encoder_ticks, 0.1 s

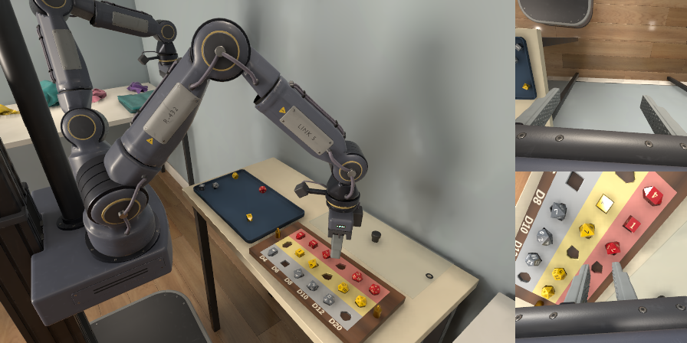R joints -1 40 -40 90 9 47 9, 466 -423 848, 0 0 -100, 70 71 0, 30. L joints -12 2 -20 103 -20 73 -3, 371 329 1039, 0 0 -100, 0 100 0, 110. Torso joints 486. Base. Camera 32 -793 1363, 46 74 -49, 84 -53 -2
2039,2500,1593,3068,2154,2588,2153,30,1912,2071,1817,3223,1819,2877,2018,110,486,0,0,2048

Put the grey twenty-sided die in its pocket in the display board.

1947,2483,1580,3155,2142,2544,2200,30,1913,2071,1817,3224,1819,2875,2017,110,486,0,0,2048
